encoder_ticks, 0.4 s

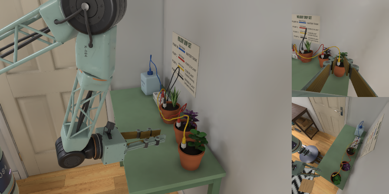R joints 21 61 143 145 99 -14, 761 -75 223, 95 24 -19, 24 -97 0, 30. Torso joints 232. Camera 572 -754 776, 19 86 -47, 97 -22 -3
2285,2744,3677,3701,3175,1891,30,232

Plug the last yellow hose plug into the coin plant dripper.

2304,2726,3698,3672,3179,1881,30,232
